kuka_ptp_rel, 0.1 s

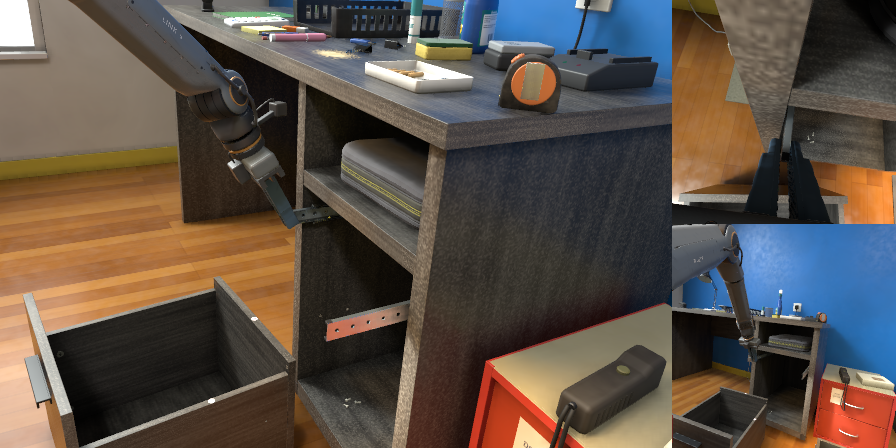R joints -21 49 83 -25 23 42, 919 244 473, 47 0 -88, 0 -100 0, 9. Torso joints 237. Camera 521 -673 927, 44 80 -42, 89 -46 5

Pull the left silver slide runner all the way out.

PTP_REL {A1 -0.35, A2 -1.19, A3 2.36, A4 -1.70, A5 -0.95, A6 2.09}
GRIP(0.4)
